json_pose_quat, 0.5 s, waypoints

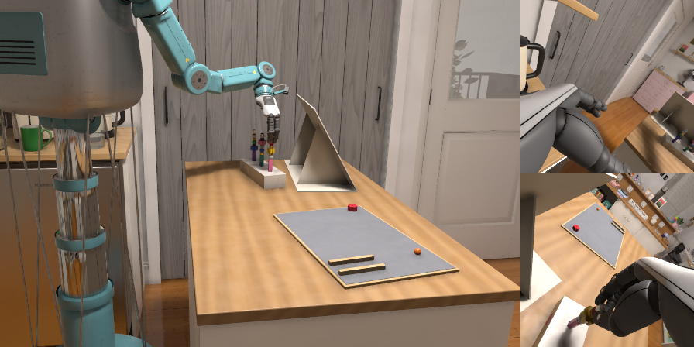R 335 -503 157, 0 1 -100, -88 -48 0, 5, tips 15 37 124, 24 57 125, 6 55 125. L 326 252 299, -8 -92 -37, -99 4 12, 96, tips 15 12 123, 21 -106 124, 4 -106 125. Base. Camera -1132 -957 463, 91 31 -27, 32 -95 2
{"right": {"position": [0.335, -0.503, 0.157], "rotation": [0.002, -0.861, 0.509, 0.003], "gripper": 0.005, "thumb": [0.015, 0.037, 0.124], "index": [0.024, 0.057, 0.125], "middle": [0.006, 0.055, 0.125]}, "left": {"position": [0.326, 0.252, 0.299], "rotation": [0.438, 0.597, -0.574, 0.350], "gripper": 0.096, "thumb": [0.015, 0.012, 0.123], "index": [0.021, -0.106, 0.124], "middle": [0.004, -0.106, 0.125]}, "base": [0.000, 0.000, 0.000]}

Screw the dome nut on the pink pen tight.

{"right": {"position": [0.334, -0.502, 0.157], "rotation": [0.001, -0.918, 0.397, 0.003], "gripper": 0.009, "thumb": [0.015, 0.033, 0.124], "index": [0.024, 0.060, 0.125], "middle": [0.006, 0.058, 0.125]}}
